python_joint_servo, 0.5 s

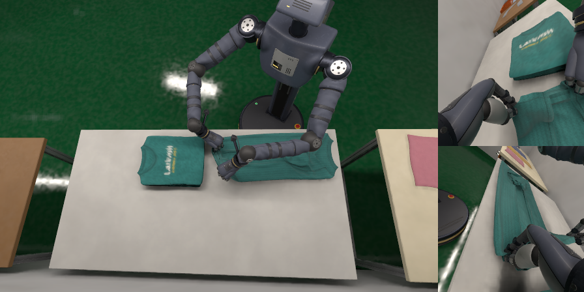R joints 61 32 -70 73 101 -72 -72, 547 -112 818, 0 0 -100, -21 98 0, 0, tips 13 37 126, 22 50 126, 4 52 126, -13 48 122, -27 49 109. L joints 62 15 -55 72 47 -68 14, 671 30 907, 0 0 -100, -85 52 0, 0, tips 15 -38 125, 22 -51 126, 6 -52 126, -12 -47 122, -28 -49 109. Torso joints 676. Base. Camera 891 233 2107, -25 -24 -94, -57 82 -6
right.servo_j([1.066, 0.560, -1.225, 1.271, 1.762, -1.252, -1.254])
right.gripper.move(0.000)
right.move_thumb(0.013, 0.037, 0.126)
right.move_index(0.022, 0.050, 0.126)
right.move_middle(0.004, 0.052, 0.126)
right.move_ring(-0.013, 0.048, 0.122)
right.move_little(-0.027, 0.049, 0.109)
left.servo_j([1.087, 0.269, -0.967, 1.262, 0.826, -1.187, 0.237])
left.gripper.move(0.000)
left.move_thumb(0.015, -0.038, 0.125)
left.move_index(0.022, -0.051, 0.126)
left.move_middle(0.006, -0.052, 0.126)
left.move_ring(-0.012, -0.047, 0.122)
left.move_little(-0.028, -0.049, 0.109)
torso.move(0.676)
base.move(0.000, 0.000, 0.000)

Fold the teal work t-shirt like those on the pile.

right.servo_j([1.072, 0.580, -1.224, 1.320, 1.753, -1.253, -1.207])
right.move_thumb(0.018, 0.070, 0.112)
right.move_index(0.019, 0.034, 0.118)
right.move_middle(0.004, 0.043, 0.122)
left.servo_j([1.088, 0.269, -0.967, 1.264, 0.826, -1.188, 0.238])
left.move_thumb(0.020, -0.077, 0.103)
left.move_index(0.019, -0.029, 0.115)
left.move_middle(0.005, -0.038, 0.120)
left.move_little(-0.027, -0.049, 0.109)
